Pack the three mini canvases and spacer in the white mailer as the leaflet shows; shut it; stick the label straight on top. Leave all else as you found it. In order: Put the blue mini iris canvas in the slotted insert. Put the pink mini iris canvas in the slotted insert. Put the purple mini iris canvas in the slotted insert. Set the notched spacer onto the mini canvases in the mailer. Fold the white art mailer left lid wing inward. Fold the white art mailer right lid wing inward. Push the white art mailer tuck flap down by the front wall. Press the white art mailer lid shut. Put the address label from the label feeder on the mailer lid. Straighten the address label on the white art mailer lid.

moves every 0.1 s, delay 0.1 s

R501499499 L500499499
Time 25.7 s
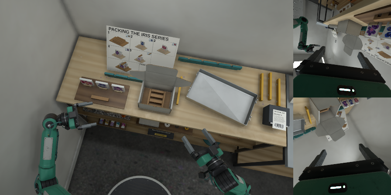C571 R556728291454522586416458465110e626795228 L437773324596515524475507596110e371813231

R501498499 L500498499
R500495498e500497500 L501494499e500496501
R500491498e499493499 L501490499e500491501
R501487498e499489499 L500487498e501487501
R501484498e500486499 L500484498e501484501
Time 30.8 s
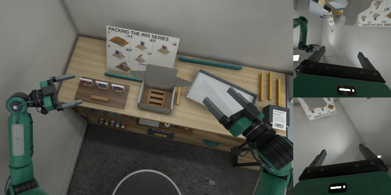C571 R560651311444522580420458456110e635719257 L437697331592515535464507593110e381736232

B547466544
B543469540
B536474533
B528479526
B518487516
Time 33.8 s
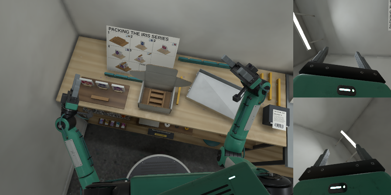C571 R582670345429432517531448421090e603764264 L432707347527449581473577558090e451767220

R516517507485503527500 L498519507489493473500
R515519508483504525500 L498520508488493473500
R514520508482505522500e475502465 L498522508488493474500
R512522509479506521500e494504460 L499524509487494474500
R511524509477506519500e503504461 L500525509486494474500
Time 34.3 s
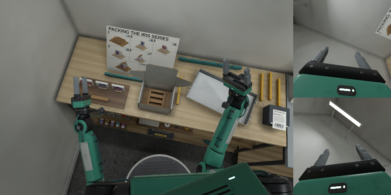C571 R591681349470416544552446434090e580767246 L431718351491463592512592538090e453766213

R509526509475505517500e510504465 L500528509485494475500
R508527510474504515500 L501530511484494476500
R507528511473503513500 L503532512483495476500
R505529510472502511500 L504534512482495476500
R504530509471500509500e588496496 L505535511481495477500
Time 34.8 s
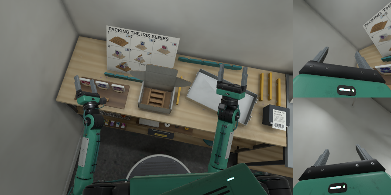C571 R595696355498442582565437457090e590769228 L431734358471499596554583516090e432760217

R503531508470499508500e590489510 L506534511480496477500
R499532508470497506500e580483521 L506535512480496478500
R496533508470495505500 L505538513479497478500
R495533507470493504500 L506539513478497479500
R494532505471490503500 L507538512477498480500
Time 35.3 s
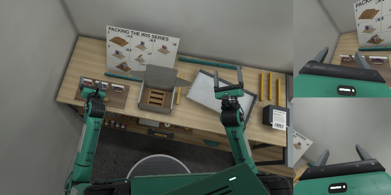C571 R595713360498495600574433498090e632763234 L434755365474547585584554496090e429759232

R493531504472488502500 L508538512477499481500
R492531503472486502500 L508539511476499482500
R490531503473484503500 L508537511476499483500
R489530503475482503500 L508533510478500485500
R489529502476480503500e524471528 L506524506484501489500
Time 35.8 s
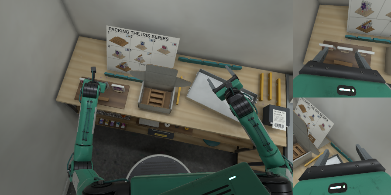C571 R590732363475545586571448548090e657747251 L438777373497584554597515483090e431756253

R489528501477479504500e515476527 L504514503490501493500
R489526500480478505500e508482526 L501506500495500497500
R489524500482477505500e501488527
R489523501484477506500
R489520501486478507500
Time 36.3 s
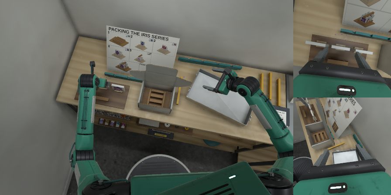C571 R584747364445571544545481587090e665735265 L440785375508592539598500481090e433754262

R491514500489483505500
R495508499493490503500
R497504498497495502500
R499501498
hold
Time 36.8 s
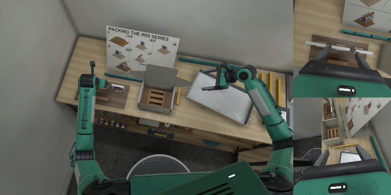C571 R581755364431570514520500598090e660734274 L440785375507592539598500481090e433754262

hold
hold
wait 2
R500498498 L500498499
hold
hold
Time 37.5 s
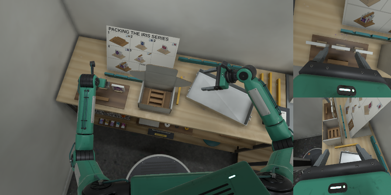C571 R581755364431570515520500598090e660734274 L440785375507592539598500481090e433754262

hold
L500502501
L499506503
L499511505
L500516507
L500518507
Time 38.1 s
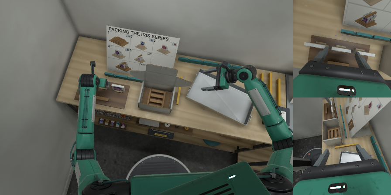C571 R581755364431570515520500598090e660734274 L439789377508592539598500481090e434754263

L500519505501499500500
L500519502
L500517500
L499512499
L499507499
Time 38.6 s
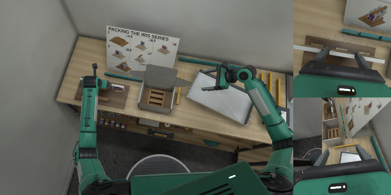C571 R581755364431570515520500598090e660734274 L440799380507592539598500482090e436754264

hold
hold
L500499499
hold
L500499499500500500496
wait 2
